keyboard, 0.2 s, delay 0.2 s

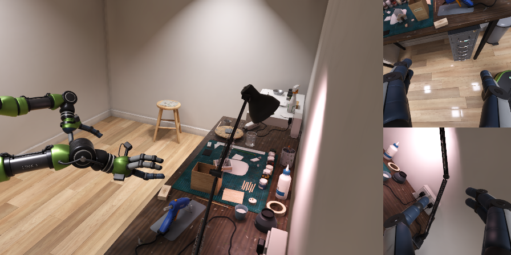R -75 494 764, 100 0 -8, -4 -84 -54, 70, tips 0 -44 146, 12 43 147, -12 43 146. L -459 655 1216, 68 71 -19, -50 25 -83, 126, tips 0 75 145, 12 -74 147, -12 -74 147. Camera 1601, 2 41 91, 100 -6 0

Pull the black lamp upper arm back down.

esc
